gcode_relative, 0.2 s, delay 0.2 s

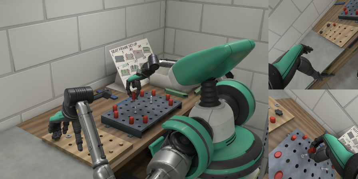R 572 -224 151, 0 0 -100, 100 7 0, 16, tips 15 30 124, 24 60 125, 6 62 125, -10 43 56, -22 42 51. L 359 382 270, 0 0 -100, -97 24 0, 96, tips 15 12 123, 21 -106 124, 4 -106 125, -13 -107 122, -28 -104 102. Base. Camera -306 920 804, 56 -73 -40, -79 -61 1

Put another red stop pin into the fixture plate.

T1 G91 G1 X-2.1 Y-10.7 Z-27.2 A0.0 B0.0 C0.0 S1.0
T1 M100 (thumb) 0.0 -3.0 1.0
T1 M100 (index) 0.7 0.2 1.2
T1 M100 (middle) 0.2 2.0 0.5
